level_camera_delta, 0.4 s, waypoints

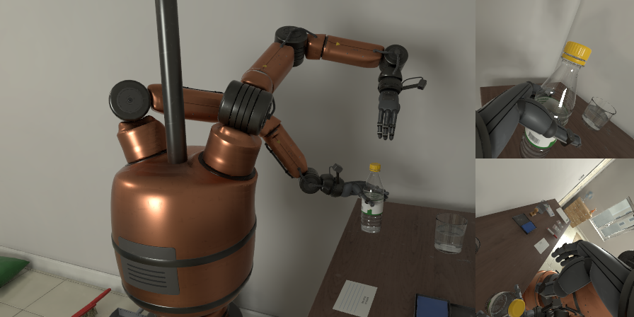R 416 290 1134, 1 100 1, -39 1 -92, 55, tips 12 5 104, 18 73 105, 3 73 105, -11 74 102. L 416 509 1185, 70 34 -63, -67 1 -74, 81, tips 13 10 103, 17 -88 104, 3 -90 105, -11 -90 102. Camera 617, -1 30 95, 100 3 0

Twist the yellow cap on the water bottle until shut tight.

R499492486500491500501t500500500i500500500m501501500r500500500 L458485538500500500500t500500500i500499500m500500501r500500500
